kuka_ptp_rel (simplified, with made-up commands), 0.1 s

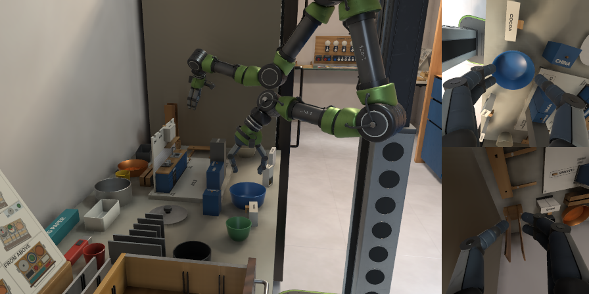R joints 14 26 79 -36 -86 -98, 645 -425 237, 22 0 -98, 10 99 2, 21, tips 0 -20 146, 12 19 147, -12 19 147. L joints -32 -26 122 -27 -65 -135, 333 119 151, 0 0 -100, 99 15 0, 65, tips 0 42 145, 12 -40 146, -12 -41 147. Torso joints 838. Base. Camera 220 1334 640, 16 -93 -32, -99 -16 0

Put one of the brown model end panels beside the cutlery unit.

R: PTP_REL {A1 -0.33, A2 3.22, A3 -4.54, A4 -0.10, A5 2.19, A6 0.45}
R: GRIP(21.5)
L: GRIP(64.9)
